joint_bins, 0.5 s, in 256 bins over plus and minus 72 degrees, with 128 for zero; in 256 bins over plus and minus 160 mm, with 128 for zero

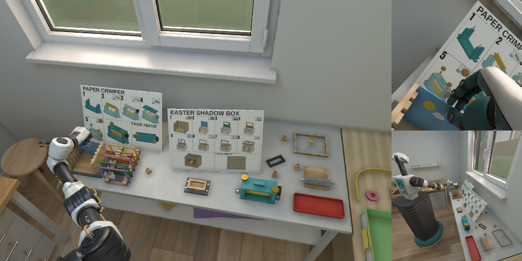R joints 54 3 31 -47 -54 70, 707 -370 124, 18 -21 -96, 58 -77 27, 4, tips 15 37 124, 24 57 126, 5 56 126, -10 43 56, -22 42 51. Torso joints 347. Base. Camera -317 -238 1202, 50 -39 -78, -68 -73 -7

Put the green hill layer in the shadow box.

109 130 180 147 100 102 34 128 127 128 128 130 128 128 130 128 128 127 133 128 126 134 128 128 128 128
